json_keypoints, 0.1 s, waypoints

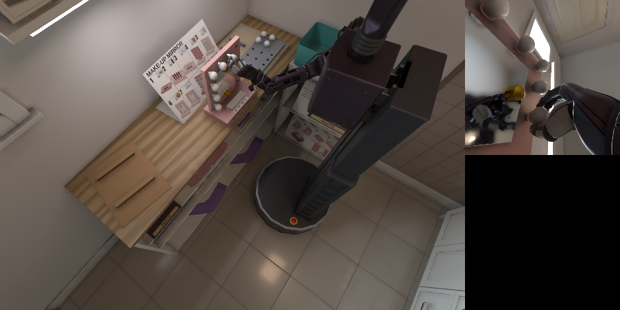R 497 -95 1077, 85 -33 40, 10 86 50, 27, tips 13 19 104, 20 58 105, 5 60 104, -9 36 47, -18 35 43. Base. Camera 74 592 1817, 24 -36 -90, -87 -50 -4
{"arm": {"points": [394.1, -55.5, 1029.2, 494.2, -115.6, 1065.3, 499.1, -75.3, 1088.6], "thumb": [12.6, 19.5, 104.3], "index": [20.1, 58.3, 105.2], "middle": [5.2, 59.6, 104.3], "ring": [-8.6, 35.8, 46.8], "little": [-18.3, 35.2, 42.7]}, "base": [0.0, 0.0, 0.000]}

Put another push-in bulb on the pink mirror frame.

{"arm": {"points": [394.0, -56.5, 1029.2, 495.1, -110.7, 1067.8, 498.6, -82.7, 1084.3], "thumb": [14.6, 39.2, 98.7], "index": [18.8, 48.5, 102.9], "middle": [5.0, 50.1, 100.8], "ring": [-8.7, 36.0, 46.5], "little": [-18.0, 35.2, 42.7]}, "base": [0.3, 0.0, 0.000]}
